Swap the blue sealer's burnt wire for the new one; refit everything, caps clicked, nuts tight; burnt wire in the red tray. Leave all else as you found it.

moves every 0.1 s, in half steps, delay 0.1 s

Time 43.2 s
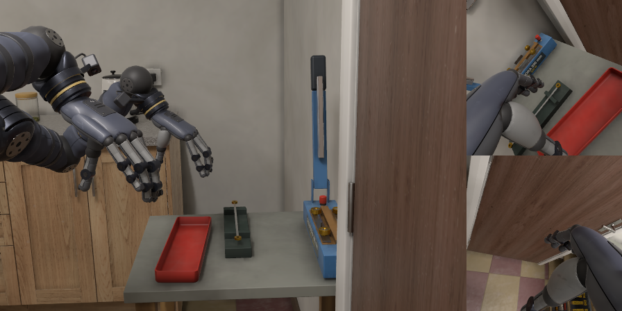C514 R454554443500600500594500466096t515488623i521606624m504606625r487607622l472604602e411512372 L466578551500600500406500534096t515512623i521394624m504394625r487393622l472396602e388576591

hold
Lm500502500
Li498500500m500519499r500511501l500502501
Li496500500m500544485r500542494l502524507
Li495500500m502556462r502564467l506554496
Lm502543456r503553448l507562468
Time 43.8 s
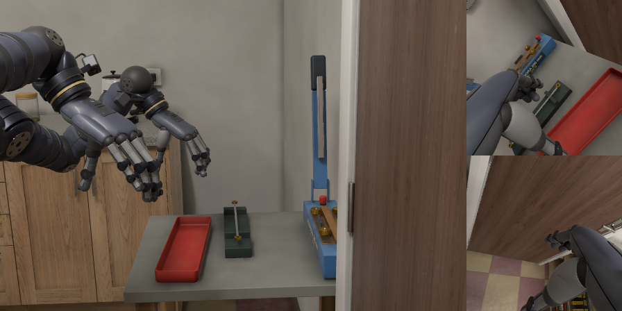C514 R454554443500600500594500466096t515488623i521606624m504606625r487607622l472604602e411512372 L466578551500600500406500534087t515512623i518395624m504426618r487420621l473409608e388576591

Li498500500m502519467r502525453l504540454
hold
Lm500501493r500500492l500500485
Lm500500496l501500497
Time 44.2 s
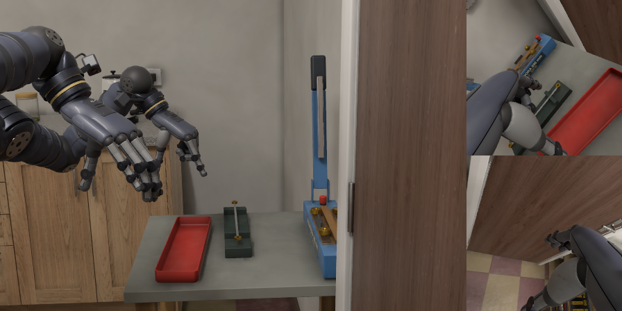C514 R454554443500600500594500466096t515488623i521606624m504606625r487607622l472604602e411512372 L466578551500600500406500534071t515512623i516395624m506456579r490460569l478462566e388576591

Lr500500498l501500498
L502502496
L505504494497500501500l501500498
L507506490496502500500l500500498e509510495
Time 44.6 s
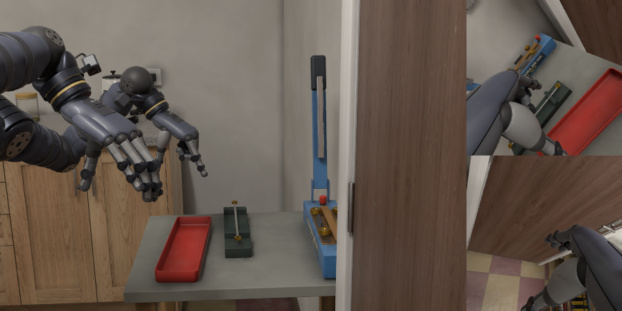C514 R454554443500600500594500466096t515488623i521606624m504606625r487607622l472604602e411512372 L467578550500600500406500534072t515512623i516395624m506456575r490460566l479461562e388576591

L510508487493502501500e512516492
L513510482491502500500e516516490
L515514476490502502500e518516489
L520516472490504502500e523518489
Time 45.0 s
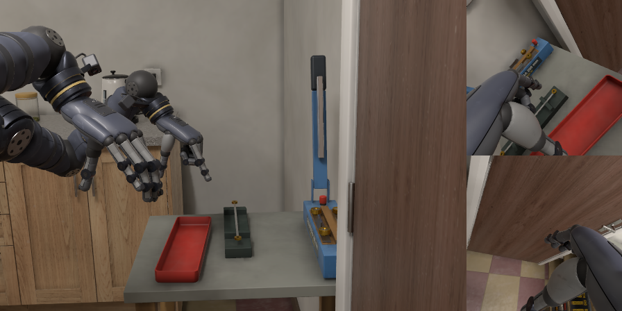C514 R454554443500600500594500466096t515488623i521606624m504606625r487607622l472604602e411512372 L469580547499600494406501535072t515512623i516395624m506456575r490460566l478461560e391579590

L523514464488504501500e526520486
L526516459488504503500e532522484
L527516455488506503500e534522483
L528516449487508500500e536522479
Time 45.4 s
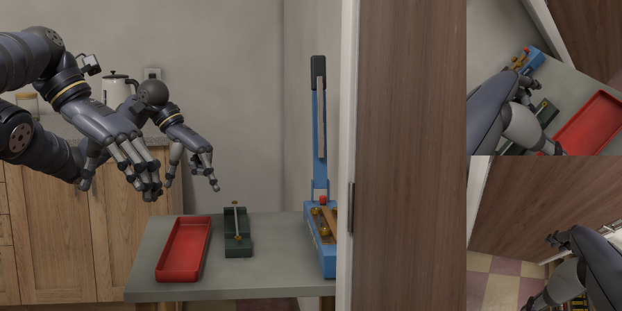C514 R454554443500600500594500466096t515488623i521606624m504606625r487607622l472604602e411512372 L474584538496599485408502538072t515512623i516395624m506456575r490460566l478461560e397583587

L529514443487508500500e540520476
L529512436488510503500e545518474
L530508430488510503500e550514473
L530506426488510501500e551512471
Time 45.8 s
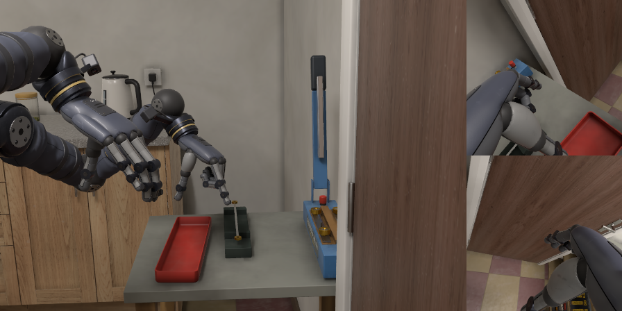C514 R454554443500600500594500466096t515488623i521606624m504606625r487607622l472604602e411512372 L481587525493597476411504545072t515512623i516395624m506456575r490460566l478461560e406587582

L529506423491512500500e554508470
L526502420493514501500e556502469
L524498419496514500500
L523498418496512498500
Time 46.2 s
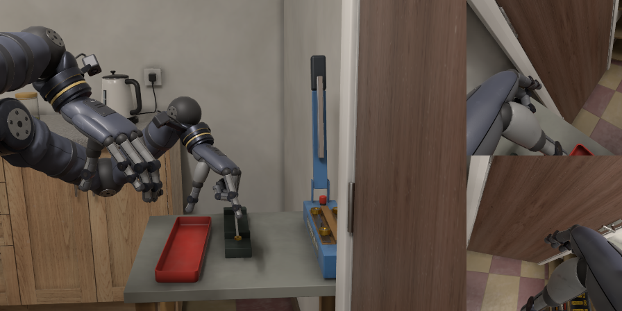C514 R454554443500600500594500466096t515488623i521606624m504606625r487607622l472604602e411512372 L487588507489595472415506553072t515512623i516395624m506456575r490460566l478461560e419588575

L520496419498512499500e555488468
L519494421501512498500e555476472
L517494426503512497500e552474473
L513492429503512497500e548474474
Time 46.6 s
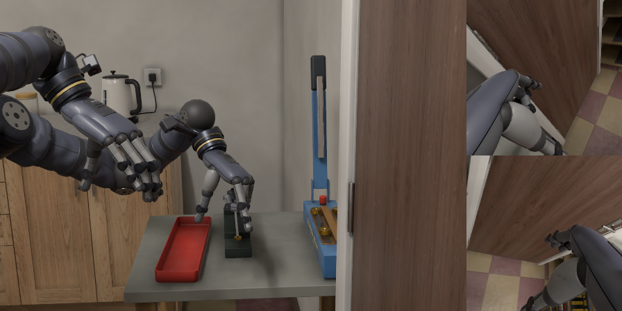C514 R454554443500600500594500466096t515488623i521606624m504606625r487607622l472604602e411512372 L492587489487595473421506561072t515512623i516395624m506456575r490460566l478461560e431585568

L512492435506510496500e546468473
L512492441507510494500e542464475
L511494448508508493500e539462478
L512494455510506493500e536460479
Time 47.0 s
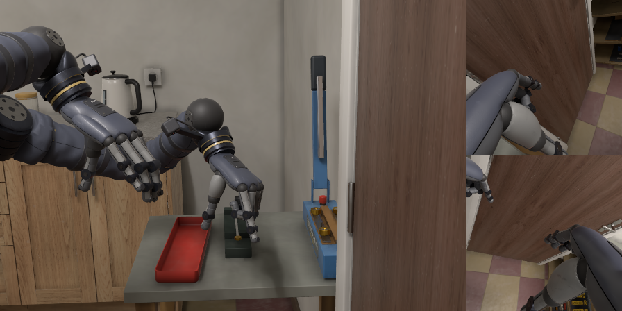C514 R454554443500600500594500466096t515488623i521606624m504606625r487607622l472604602e411512372 L494585475488597480427505568072t515512623i516395624m506456575r490460566l478461560e442578562

L511494461510506493500e532460479
L512494468510504492500e527458484
L512494475510502492500e524458487
L513496482510502493500e519464487
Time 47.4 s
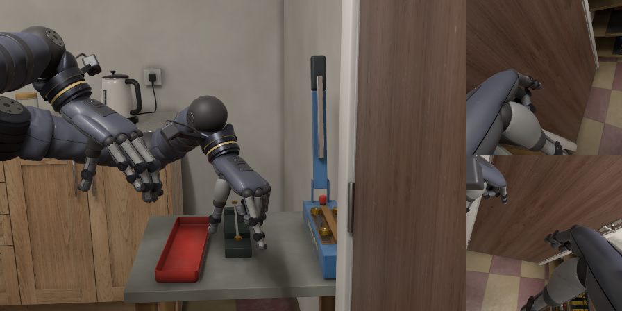C514 R454554443500600500594500466096t515488623i521606624m504606625r487607622l472604602e411512372 L497584468492599488429503571072t515512623i516395624m506456575r490460566l478461560e450569557

L513496486510502493500e517464488
L512496488510500493500e513468491
L510496492507500494500e510474492
L510496493507500494500e509474495
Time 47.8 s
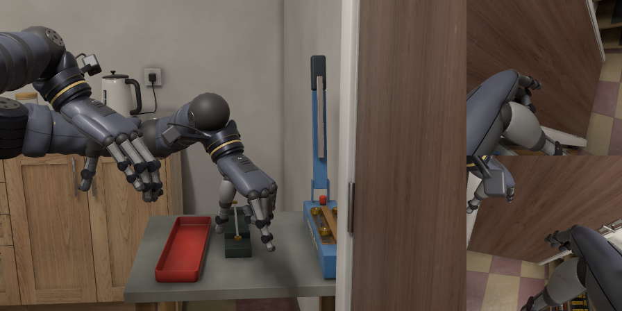C514 R454554443500600500594500466096t515488623i521606624m504606625r487607622l472604602e411512372 L500584465497600496430501571072t515512623i516395624m506456575r490460566l478461560e453561554

L508496497506500496500e507480494
L505496498503500497500e503488497
L503498499e503488499
Le500496500
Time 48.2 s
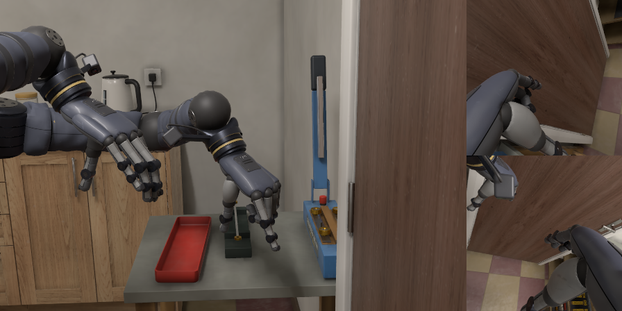C514 R454554443500600500594500466096t515488623i521606624m504606625r487607622l472604602e411512372 L502583464500600500430500572072t515512623i516395624m506456575r490460566l478461560e455556553

hold
hold
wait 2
Rt500504501i500498501m500499500r500498500l500499501 Lt500492501i499508501
Rt500514503i500493502m500496500 Lt500488501i499511501
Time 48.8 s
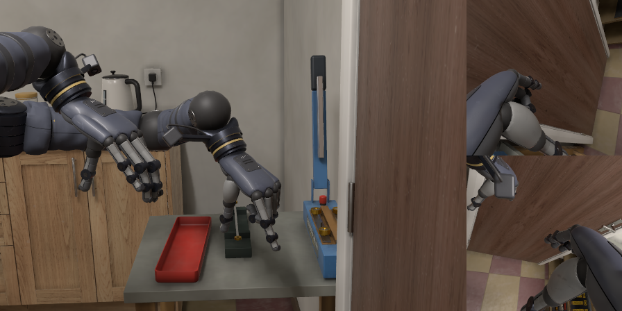C514 R454554443500600500594500466096t515488623i521606624m504606625r487607622l472604602e411512372 L502583464500600500430500572072t515512623i516395624m506456575r490460566l478461560e455556553

Rt500505501i500497501m500498500 Lt500488501i500512501
Rt500497499i500501500 Lt500487500i500513500
Lt500487500i500513500
Lt500487500i500513500
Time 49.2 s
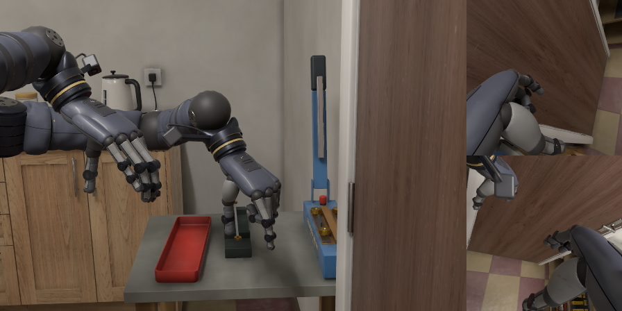C514 R454554443500600500594500466093t515495625i521602625m504604625r488605622l472603603e411512372 L502583464500600500430500571051t515499624i515409625m506456575r490460566l478461560e455556553

L500500500t500487500i500513500
Lt500489500i500512500
Lt500491500i500512500
Lt500492500i500512500
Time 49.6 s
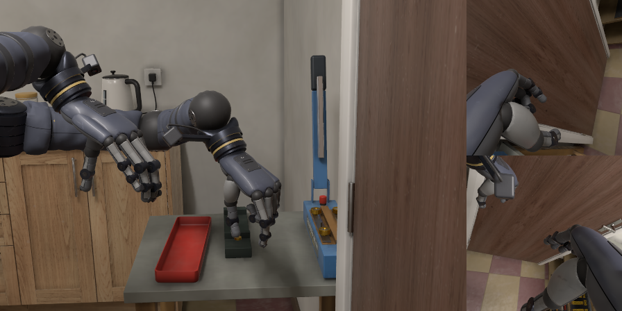C514 R454554443500600500594500466096t515490623i521603625m504604625r488605622l472603603e411512372 L502583464500600499430500571027t515483624i515425625m506456575r490460566l478461560e455556553

Lt500491500i501512500
Lt500490500i501511500
Lt500489500i500505500
Lt500497500
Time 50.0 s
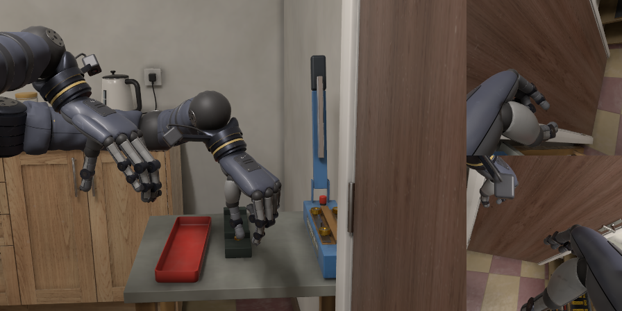C514 R454554443500600500594500466096t515490623i521603625m504604625r488605622l472603603e411512372 L502583464500600499430500571010t515473625i516439626m506456575r490460566l478461560e455556553

Lt501487496i502515495m500500498r500500499l501500498
Lt500497500i500502500m500500499r501500500l501500500
Lt501488496i502511496r500500499l501500499
Lt503474488i505523487m500500497r500499498l500499498
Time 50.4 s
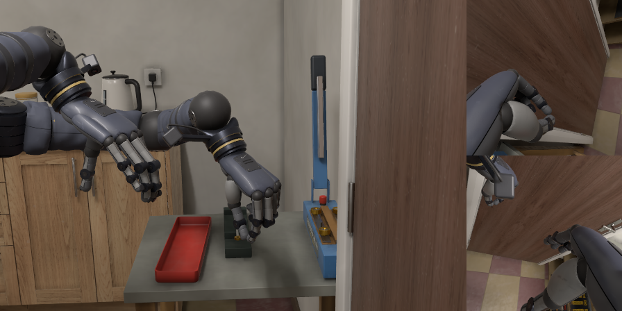C514 R454554443500600500594500466096t515490623i521603625m504604625r488605622l472603603e411512372 L502583464500600499430500571000t516462623i517449623m506456573r490460566l479461559e455556553

Lt500499500i500501500m500500501r499500500l500499500
Lt500495498i501505498m500500497r500500497l500500497
Lt500505502i499493503m500500502r500500502l500501502
hold
Li499494502r500500502l500500502
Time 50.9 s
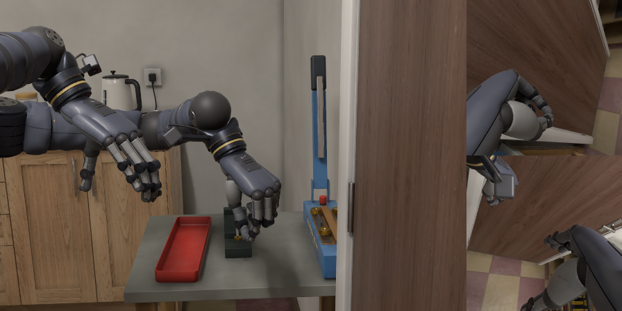C514 R454554443500600500594500466096t515490623i521603625m504604625r488605622l472603603e411512372 L502583464500600499430500571000t515460623i517448624m506456572r490460564l479461557e455556553

Lr500500501
hold
B499500502
B498500508
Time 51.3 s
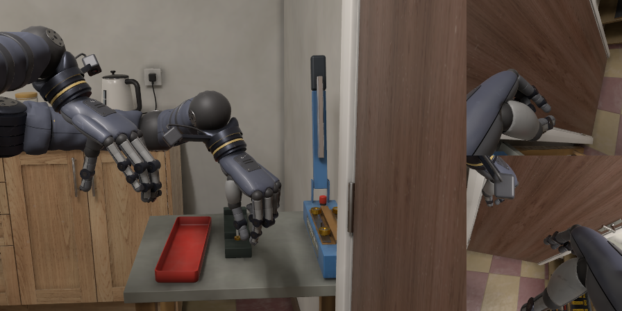C514 R454554443500600500594500466096t515490623i521603625m504604625r488605622l472603603e411512372 L502583464500600499430500571000t515464624i516443626m506456574r490460566l478461560e455556553

B496500518
Lt500499500 B493500528
B491500536
L497498505 B489500544
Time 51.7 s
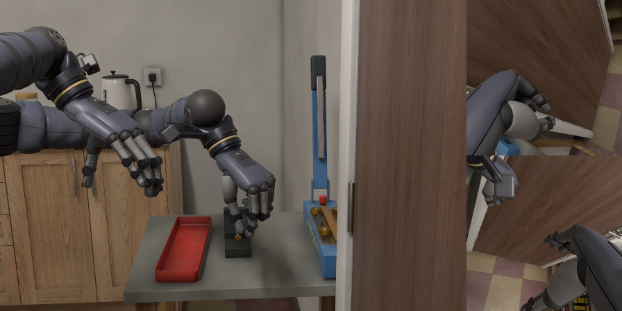C514 R454554450500600500596500472096t515490623i521603625m504604625r488605622l472603603e414512376 L500583475500600500426500567000t515464624i516443626m506456574r490460566l478461560e449556559

B487499551
R499498502 B485499558
L499500502 B484499563
B483499568
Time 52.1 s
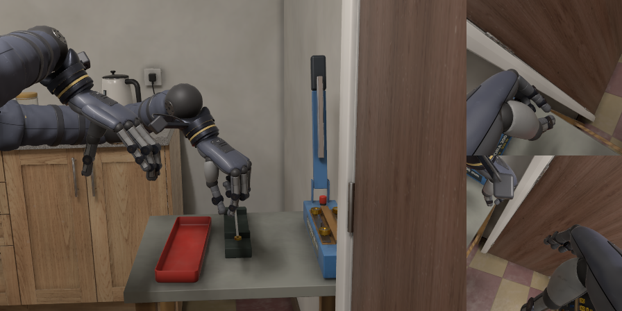C514 R450554470500600500599500488096t515490623i521603625m504604625r488605622l472603603e422512389 L491583502500600500416500554000t515463624i516443626m506456574r490460566l478461560e428556575

R497500501 B482499573
B480499577
L497498501 B480498579
B480498580
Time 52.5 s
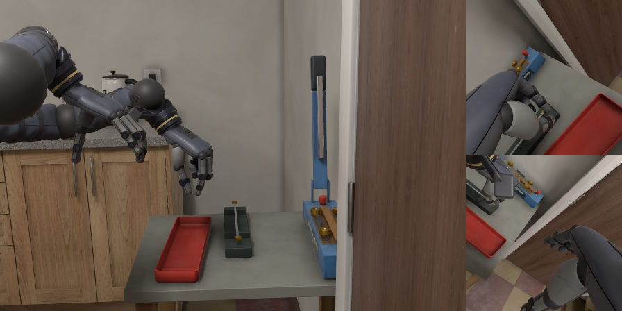C514 R440554492500600500600500508096t515490623i521603625m504604625r488605622l472603603e430512410 L475583531500600499407500536000t515463624i516443626m506456574r490460566l478461560e394556592

B480498579
L501500498502500501500 B480498577
B480498576
B481499573
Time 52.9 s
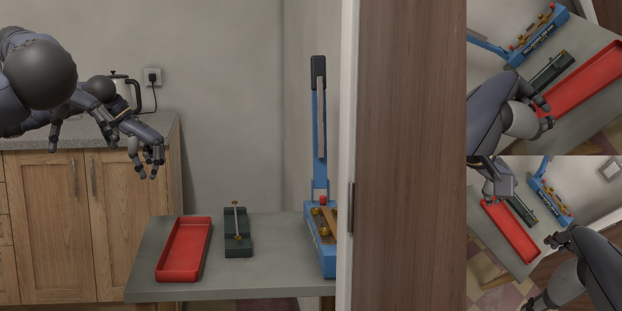C514 R420554519500600500594500535096t515490623i521603625m504604625r488605622l472603603e433512434 L442583567500600500400500509000t515463624i516443626m506456574r490460566l478461560e353556602

L499498497 B483499568
B484499564
B485499559
B487499552
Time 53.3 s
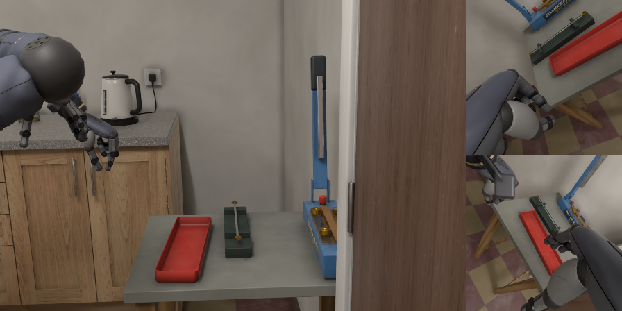C514 R400554534500600500584500554096t515490623i521603625m504604625r488605622l472603603e430512455 L412583586500600500401500488000t515463624i516443626m506456574r490460566l478461560e317556602

L501500498 B489499544
R503500499 B491499536
L503500497 B493499528
B495499519
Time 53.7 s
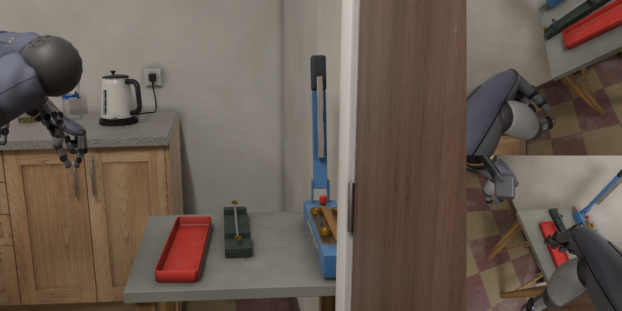C514 R387554542500600500577500564096t515490623i521603625m504604625r488605622l472603603e426512468 L392583594500600500403500475000t515463624i516443626m506456574r490460566l478461560e293556598

R503500497 L503500499 B497499510
L504500500 B502500504
B510500504
L504502502500500500500 B521500509
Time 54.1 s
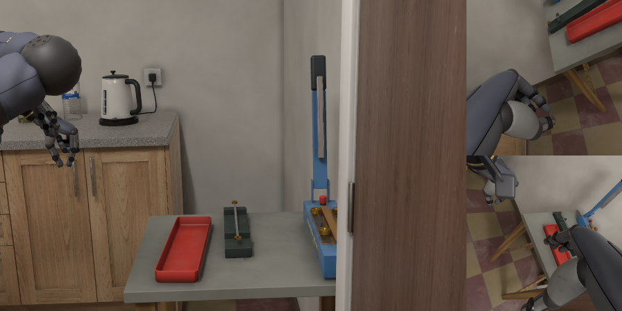C514 R384554543500600500575500566096t515490623i521603625m504604625r488605622l472603603e425512472 L388583596500600500404500473000t515463624i516443626m506456574r490460566l478461560e288556597

B532500516
B541501522
B549501525
B555501526
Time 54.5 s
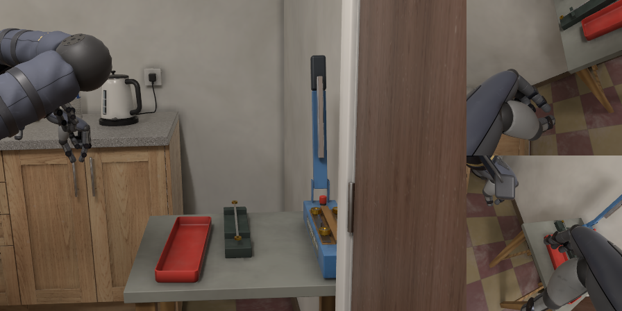C514 R392554557500600500572500570096t515490623i521603625m504604625r488605622l472603603e435512485 L394583610500600500405500469000t515463624i516443626m506456574r490460566l478461560e293556605

L500500500 B560501528
B564502530
B565502531
B564502530
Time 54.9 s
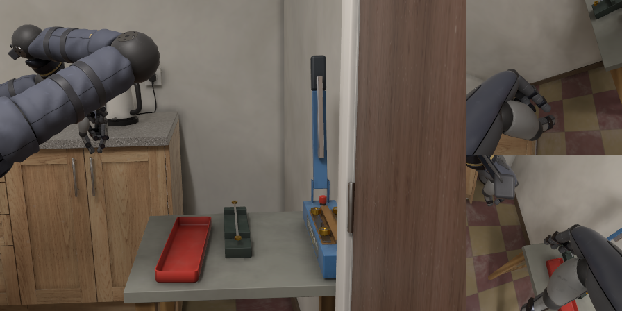C514 R404554582500600500566500575096t515490623i521603625m504604625r488605622l472603603e451512513 L401583635500600500408500461000t515463624i516443626m506456574r490460566l478461560e300556621

R497500501 B562502528
B558502526
B552502522
B545501518
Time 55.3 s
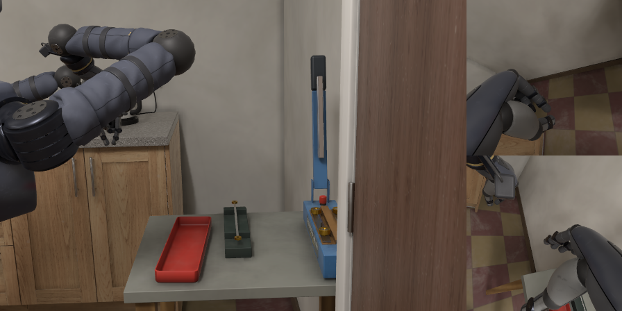C514 R413554609500600500559500581096t515490623i521603625m504604625r488605622l472603603e466512544 L405583661500600500412500453000t515463624i516443626m506456574r490460566l478461560e306556638

L499498497 B536501514
B526501511
B515501506
hold
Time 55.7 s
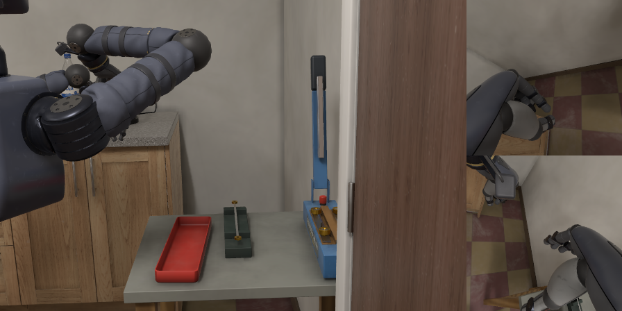C514 R417554623500600500555500583096t515490623i521603625m504604625r488605622l472603603e474512563 L407583675500600500414500449000t515463624i516443626m506456574r490460566l478461560e309556649

R499496493 B500501492
B499501482
B500501471
L506502501 B500501461
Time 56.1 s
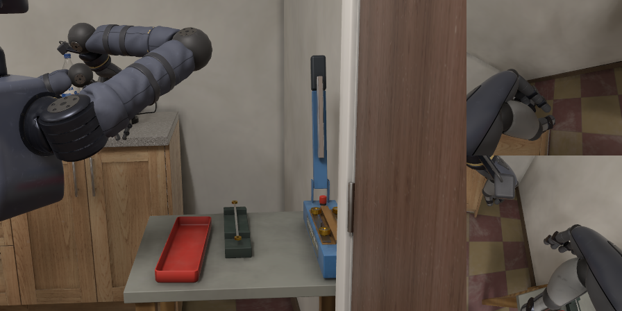C514 R420554621500600500558500581096t515490623i521603625m504604625r488605622l472603603e475512562 L412583673500600500412500452000t515463624i516443626m506456574r490460566l478461560e313556651

R504502500 B500501452
B500501444
L502498496 B500501437
L502498496 B500501432
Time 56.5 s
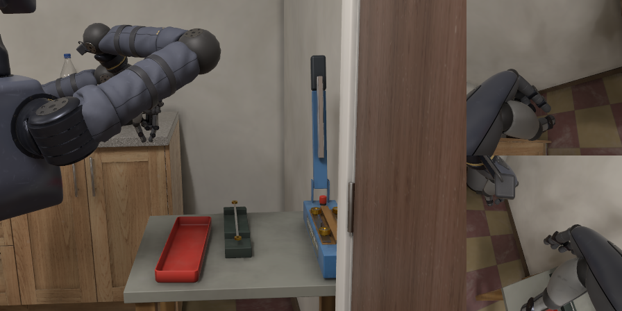C514 R435554611500600500570500571096t515490623i521603625m504604625r488605622l472603603e480512546 L435583664500600500406500466000t515463624i516443626m506456574r490460566l478461560e331556657

R503500499 B500501428
B500501424
B500501422
B501501423
